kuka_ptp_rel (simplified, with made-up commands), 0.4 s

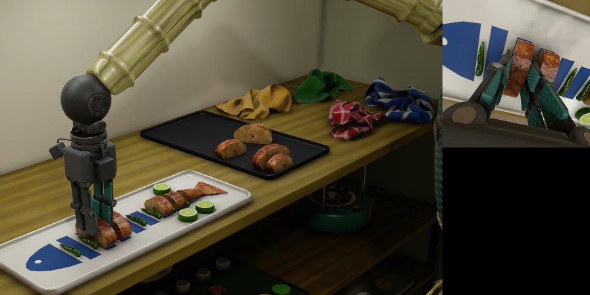R joints 118 -10 38 72 -35 -55 81, 810 197 50, -1 0 -100, -52 -85 0, 25. Torso joints 609. Base. Camera 353 1331 656, 18 -92 -36, -98 -19 0

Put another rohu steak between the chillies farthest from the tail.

PTP_REL {A1 1.85, A2 1.02, A3 1.15, A4 0.93, A5 -0.01, A6 -1.35, A7 0.12}
GRIP(38.1)
SET_torso({t1 -1.0})
